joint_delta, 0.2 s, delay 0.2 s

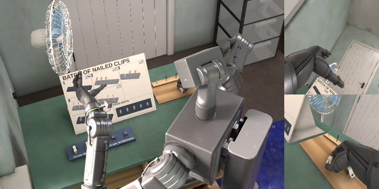R joints 64 83 -123 76 37 25 87, 385 -519 26, 13 47 -87, 96 -27 0, 14, tips 13 21 104, 13 58 105, 5 37 58, -8 34 52, -17 33 47. L joints 40 32 -25 135 29 -46 100, 482 35 525, 28 -96 -5, -89 -24 -38, 81, tips 13 10 103, 18 -89 104, 3 -89 105, -11 -90 102, -24 -88 86. Torso joints 759. Base. Camera -256 835 1550, 38 -58 -72, -86 -51 -4

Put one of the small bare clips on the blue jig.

R515513498513473492520486t500510498i501490498m500500497r500500497l500500497 B500500500
